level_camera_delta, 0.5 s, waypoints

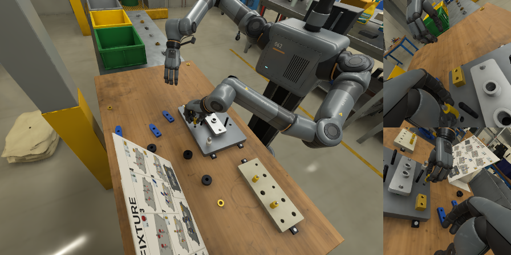R -47 496 727, 0 100 0, -9 0 -100, 40, tips 17 19 124, 26 75 125, 6 75 124, -15 75 121. L 58 549 513, -1 100 0, 70 1 -71, 9, tips 16 -35 123, 25 -62 124, 6 -58 124, -13 -55 121. Base. Camera 626, 5 76 64, 100 -7 0

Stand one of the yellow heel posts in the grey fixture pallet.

R500500500500500500501t500500500i500499500m500500500r500500500 L502511498500498500491t502486495i499508497m500506497r500499500 B500500500
